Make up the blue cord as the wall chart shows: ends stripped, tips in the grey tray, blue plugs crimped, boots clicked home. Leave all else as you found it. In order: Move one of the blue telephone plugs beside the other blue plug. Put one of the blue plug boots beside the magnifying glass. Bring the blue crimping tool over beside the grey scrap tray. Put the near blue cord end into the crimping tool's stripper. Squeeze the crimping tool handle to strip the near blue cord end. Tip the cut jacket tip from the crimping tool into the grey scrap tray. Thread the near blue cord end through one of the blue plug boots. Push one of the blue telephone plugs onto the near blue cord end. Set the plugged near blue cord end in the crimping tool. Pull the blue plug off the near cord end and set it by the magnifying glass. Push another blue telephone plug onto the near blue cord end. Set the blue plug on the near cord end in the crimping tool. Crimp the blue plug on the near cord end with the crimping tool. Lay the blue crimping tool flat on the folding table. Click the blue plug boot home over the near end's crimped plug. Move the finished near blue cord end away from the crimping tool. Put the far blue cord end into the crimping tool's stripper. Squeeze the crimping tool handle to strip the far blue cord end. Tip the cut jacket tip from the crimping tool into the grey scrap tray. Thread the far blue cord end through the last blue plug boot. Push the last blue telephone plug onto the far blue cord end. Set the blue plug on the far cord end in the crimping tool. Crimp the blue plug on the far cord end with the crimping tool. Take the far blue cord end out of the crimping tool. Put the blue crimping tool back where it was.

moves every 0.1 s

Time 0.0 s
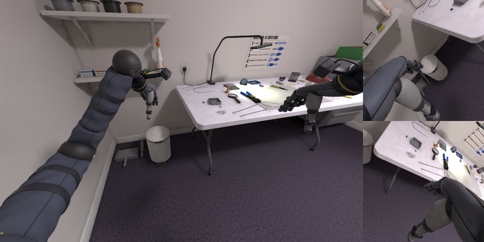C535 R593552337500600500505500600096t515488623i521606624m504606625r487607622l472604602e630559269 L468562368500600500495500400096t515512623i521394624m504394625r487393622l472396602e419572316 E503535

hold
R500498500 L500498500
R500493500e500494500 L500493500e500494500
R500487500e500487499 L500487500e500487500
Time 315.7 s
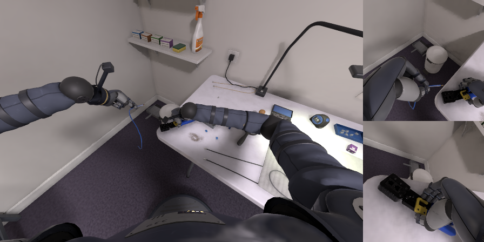C552 R493639361500600499457500590033t515526623i520575625m503575625r487580621l472586610e582585315 L447595352560579508545475414000t514459624i517447626m507455562r490457556l478458551e369551271 E494552

hold
hold
R501498500
hold
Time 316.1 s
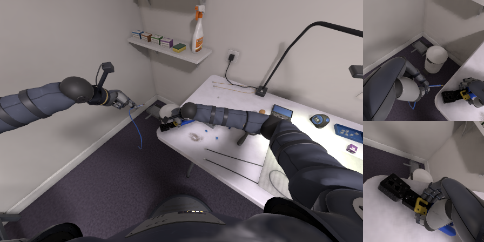C552 R494639361500600499457501590033t515526623i520575625m503575625r487580621l472587610e582585315 L447595352560579508545475414000t514459624i517447626m507455562r490457556l478458551e369551271 E494552

hold
hold
hold
hold
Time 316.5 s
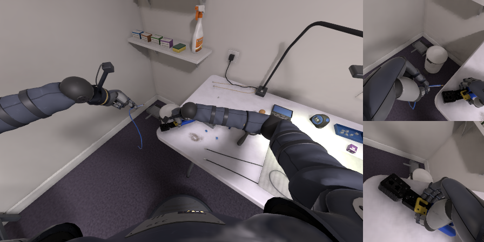C552 R494638361500600499457501590033t515526623i520575625m503575625r487580621l472587610e582585315 L447595352560579508545475414000t514459624i517447626m507455562r490457556l478458551e369551271 E494552

hold
R500499500
R500498500
R500494500
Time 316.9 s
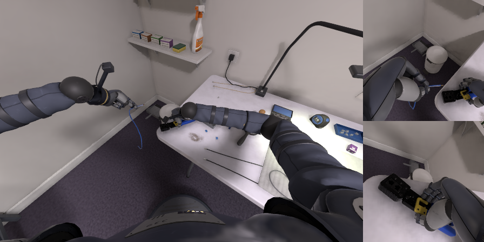C552 R494638361500600499457501590033t515526623i520575625m503575625r487580621l472587610e582585315 L447595352560579508545475414000t514459624i517447626m507455562r490457556l478458551e369551271 E494552

R500489500
R500487500
R500485499t501533487i501475493r500497500e501491504
R500479499e502488505
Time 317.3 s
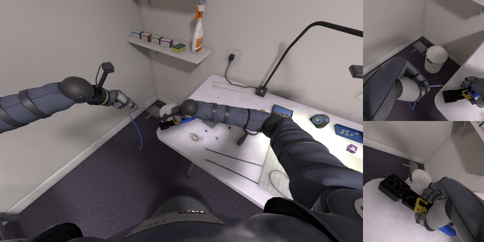C552 R493634361500600499457501590033t515526623i521575625m503575625r487580621l472587610e582583316 L447595352560579508545475414000t514459624i517447626m507455562r490457556l478458551e369551271 E494552

R501473500e502487505
R503473501e504487504
R507476501
R518482503500499500500
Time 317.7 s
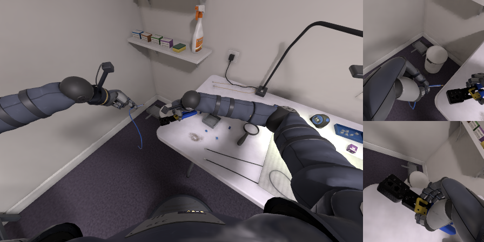C552 R495623361500600499457500590033t515526623i522574625m504575625r488581621l472587610e584578318 L447595352560579508545475414000t514459624i517447626m507455562r490457556l478458551e369551271 E494552

R530488505
R538493507500499500500
R540495507500498500500
R542497508500498500500
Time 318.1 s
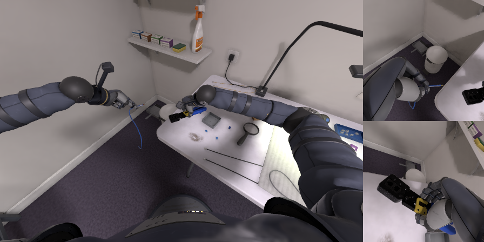C552 R510620364500600499455501590033t515526623i522574625m504575625r488581621l472587610e596575313 L447595352560579508545475414000t514459624i517447626m507455562r490457556l478458551e369551271 E494552

R541497508e532489482
R541497507500498500500
R541496508
R542496508500499500500
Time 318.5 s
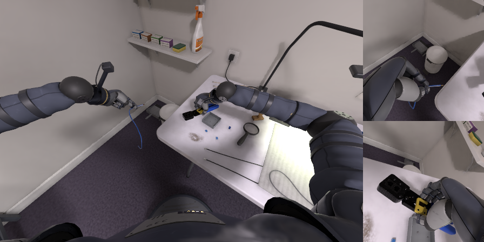C552 R528619367500600500453500588033t514526623i522574625m504575625r488581621l472587610e609570305 L447595352560579508545474414000t514459624i517447626m507455562r490457556l478458551e369551271 E494552

R542497507500499500500t503532488
R541497508500498500500
R538497507
R524497504500499500500
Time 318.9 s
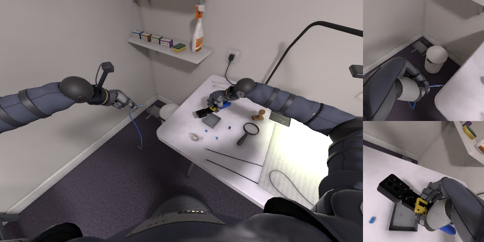C552 R546618371500600499451500587033t515526623i522574625m504575625r488580621l472587610e618567296 L447595352560579508545475414000t514459624i517447626m507455562r490457556l478458551e369551271 E494552

R508498501
hold
L499500500
hold
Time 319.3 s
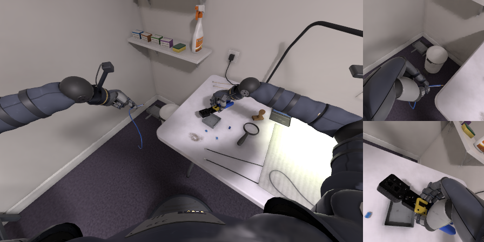C552 R548618371500600499451500587033t515526623i522574625m504575625r488580621l472587610e619567295 L447595352560579508545475414000t514459624i517447626m507455562r490457556l478458551e369551271 E494552

hold
R498498498504500493500
R496498497508500486500
R494497497509500484500e493496510
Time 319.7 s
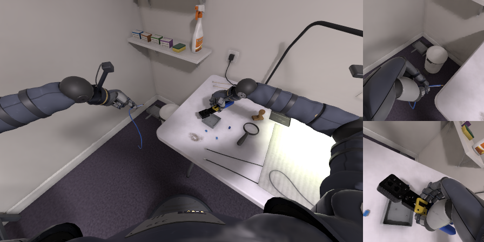C552 R547618371510599505451501587033t515526623i522574625m504575625r488580621l472587610e618567297 L447595352560580508545475414000t514459624i517447626m507455562r490457556l478458551e369551271 E494552

R494497497509500484500
R495497497509500484500
R495499497509500484500
R494499497509500484500
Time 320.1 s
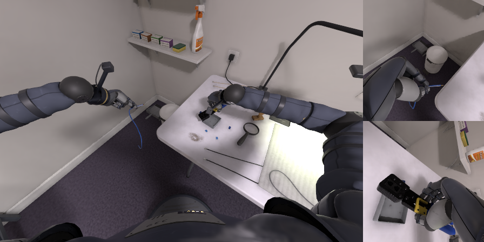C552 R546617370533593518451500587033t515526623i522574625m504575625r488580621l472587610e613567302 L447595352560579508545475414000t514459624i517447626m507455562r490457556l478458551e369551271 E494552

R494499496509500484500
R495500496509500484500
R495500497509499485500
R496500498505500491500
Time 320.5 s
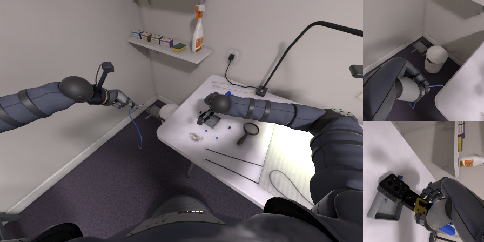C552 R545617370553579530451500587033t515526623i522574625m504575625r488580621l472587610e607570307 L447595352560579508545475414000t514459624i517447626m507455562r490457556l478458551e369551271 E494552

R498499499502500497500
R500499499500500499500
hold
hold
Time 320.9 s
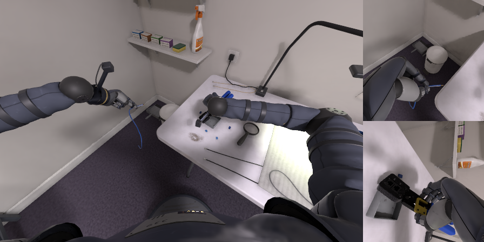C552 R545617369556577531451500587033t515526623i522574625m504575625r488580621l472587610e606570308 L447595352560579508545475414000t514459624i517447626m507455562r490457556l478458551e369551271 E494552

hold
R501492501503500496500
R502486501505500492500
R499485499507500489500
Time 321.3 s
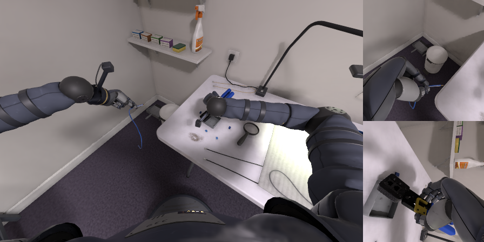C552 R545614370560572534451500587033t515526623i522574625m504575625r488580621l472587610e605569309 L447595352560579508545475414000t514459624i517447626m507455562r490457556l478458551e369551271 E494552

R496487498508500487500
R495491497507500486500
R496495497506500488500
R498498498504500493500
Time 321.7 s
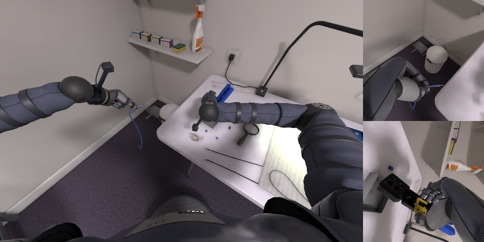C552 R544610369572556541451500587033t515526623i522574625m504574625r488580621l472587610e599570312 L447595352560579508545474415000t514459624i517447626m507455562r490457556l478458551e369551271 E494552

hold
hold
R500499500
hold
hold
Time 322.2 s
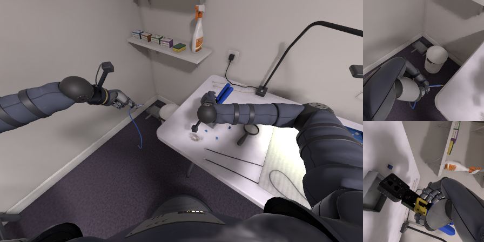C552 R544609369574554541451500587033t515526623i522574625m504574625r488580621l472587610e599570313 L447595352560579508545475414000t514459624i517447626m507455562r490457556l478458551e369551271 E494552

R502499501496500506500e507494497
R504499502493500513500
R505499502491500516500i498475492m501487496r501496500
R505501502491500516500
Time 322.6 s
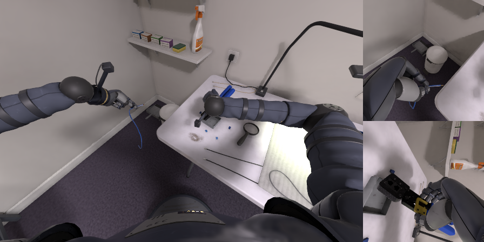C552 R545611370562570535451501587033t515526623i522574625m504574625r488580621l472587610e603568310 L447595352560579508545475414000t514459624i517447626m507455562r490457556l478458551e369551271 E494552

R505502502491500516500
R505503502491500516500
R505502502491500516500
R505502502491500517500
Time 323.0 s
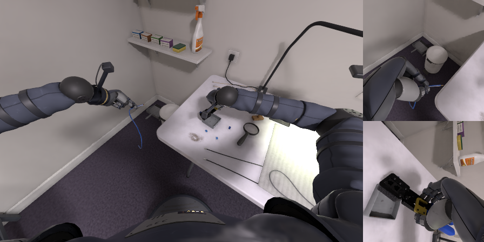C552 R547613371543587523451501587033t515526623i521574625m504574625r488579622l472587610e610567304 L447595352560579508545474414000t514459624i517447626m507455562r490457556l478458551e369551271 E494552

R505502503492500517500
R505502503492500516500e512494489
R500501506491500516500
R495500510491500516500
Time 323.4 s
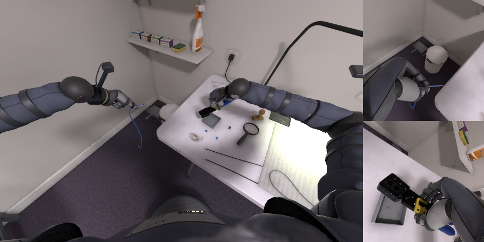C552 R547615373520597511451500587033t515526623i521574625m504574625r488579622l472587610e615566300 L447595352560579508545475414000t514459624i517447626m507455562r490457556l478458551e369551271 E494552

R490501513491500516500
R487501514492500515500
R484500515494500511500
R482498514497500506500
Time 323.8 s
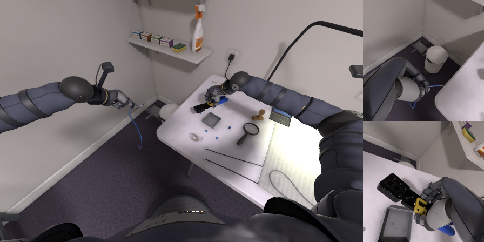C552 R540616378501600500451501587033t515526623i521574625m504574625r488579622l472587610e612567303 L447595352560580508545475415000t514459624i517447626m507455562r490457556l478458551e369551271 E494552

R488498509
hold
hold
hold
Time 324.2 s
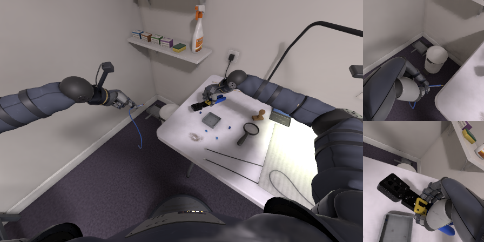C552 R538615380500600500451501587033t515525624i521574625m504574625r488579622l472587610e609568305 L447595352560579508545475414000t514459624i517447626m507455562r490457556l478458551e369551271 E494552

R500499499
R499499499500500501500
R499499499
hold
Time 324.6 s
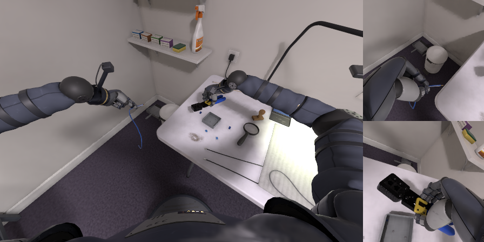C552 R538616380499600499451500587033t515525624i521574625m504574625r488579622l472587610e610568305 L447595352560579508545475414000t514459624i517447626m507455562r490457556l478458551e369551271 E494552

hold
R488503494
R476507488
R471509485500499500500
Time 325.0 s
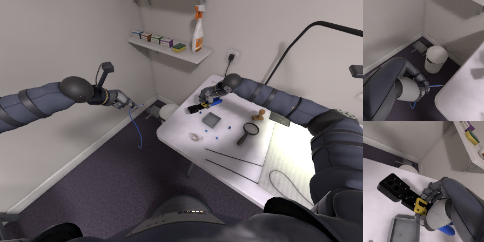C552 R531618377500600500450500587033t515525624i521574625m504574625r488579622l472587610e608570306 L447595352560579508545475415000t514459624i517447626m507455562r490457556l478458551e369551271 E494552

R472509486
R473510486500499500500
R473509486e488504508
R473509486500499500500e487505508
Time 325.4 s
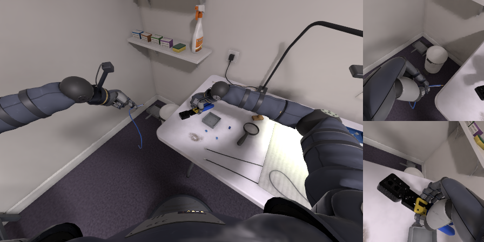C552 R519623371500600499449500586033t515525624i521574625m504574625r488579622l472587610e603573309 L447595352560580508545475415000t514459624i517447626m507455562r490457556l478458551e369551271 E494552

R473508486500498500500
R472509486
R473509486500499500500
R473509486
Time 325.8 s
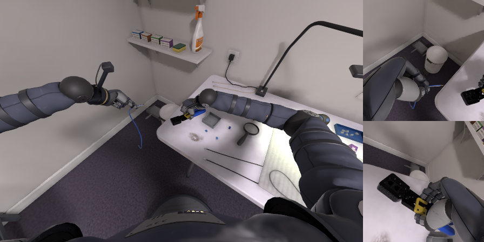C552 R508627365500600499447501585033t515525624i521574625m504574625r488579622l472587610e596577312 L447595352560579508545475415000t514459624i517447626m507455562r490457556l478458551e369551271 E494552

R473508486
R474509486500499500500
R476510488
R485510492501499500500
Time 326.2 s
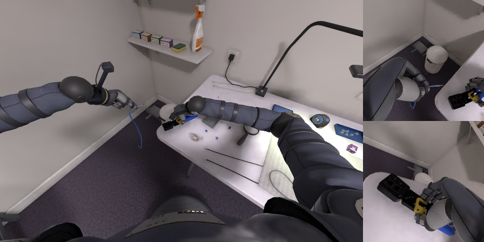C552 R497632359500600499446500584033t515525624i521574625m504574625r488579622l472587610e588582314 L447595352560579508545475415000t514459624i517447626m507455562r490457556l478458551e369551271 E494552

R494509496
R499509499
R500509500e500502499
R500509500e500501499
